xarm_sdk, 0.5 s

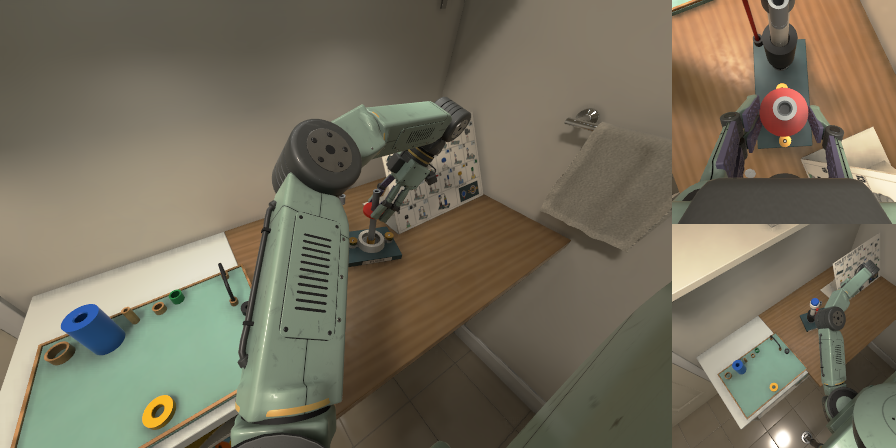R 627 -416 952, 21 46 -86, 92 -39 1, 58. Base. Camera 228 -45 1342, 65 -40 -64, -52 -85 0
arm.set_servo_cartesian([627.3, -416.1, 951.9, 179.4, -30.6, 67.0])
arm.set_gripper_position(411)
base.move(0.0, 0.0, 0.0)

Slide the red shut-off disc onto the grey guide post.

arm.set_servo_cartesian([627.4, -416.2, 881.4, 179.5, -30.5, 67.0])
arm.set_gripper_position(377)
